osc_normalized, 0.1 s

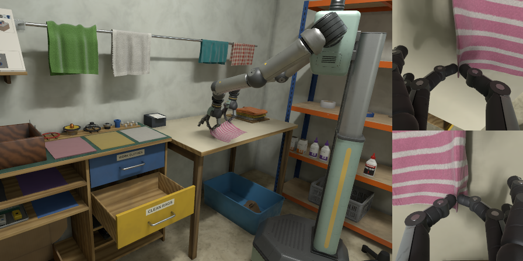R 610 -257 830, 11 4 -99, 98 -16 10, 0, tips 0 -11 144, 23 78 145, 0 6 145, -23 78 145. L 639 -6 827, 18 -13 -98, -98 5 -19, 0, tips 0 11 144, 23 -78 145, 0 -7 145, -23 -78 145. Base. Camera 84 1497 1286, 39 -88 -29, -91 -42 6

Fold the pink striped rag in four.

[0.000, 0.000, 0.000, 0.000, 0.000, 0.000, 1.00, 0.000, 0.000, 0.000, 0.000, 0.000, 0.000, 0.000, 0.000, 0.000, 0.000, 0.000, 0.000, 0.000, 0.000, 0.000, 0.000, 0.000, 0.000, 1.00, 0.000, 0.000, 0.000, 0.000, 0.000, 0.000, 0.000, 0.000, 0.000, 0.000, 0.000, 0.000, 0.000, 0.000, 0.000]
